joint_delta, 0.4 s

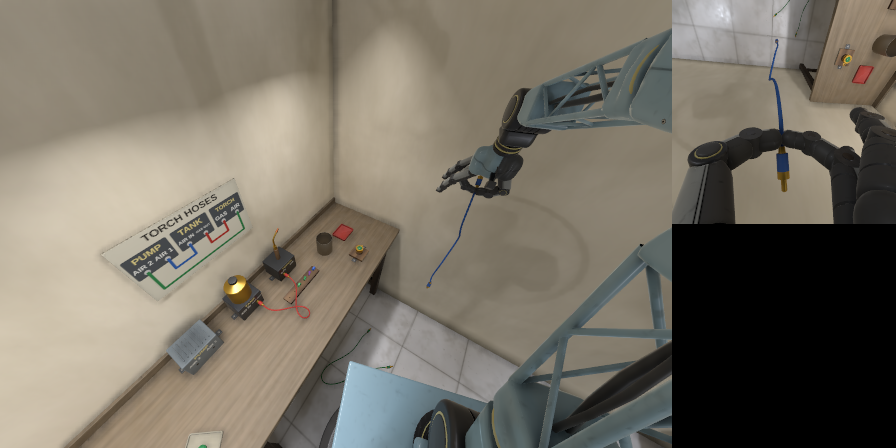R joints 5 7 1 105 0 50 -78, 690 -45 1385, 30 -2 -95, 26 96 6, 0, tips 0 -14 158, 30 95 176, 0 7 162, -30 94 177. Torso joints 659. Base. Head 15 45. Camera 19 225 1814, 68 19 -71, 27 -96 0

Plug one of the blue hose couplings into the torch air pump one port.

R500500500500500500500500t500512493i500500500m500479486r500500500 B500500502
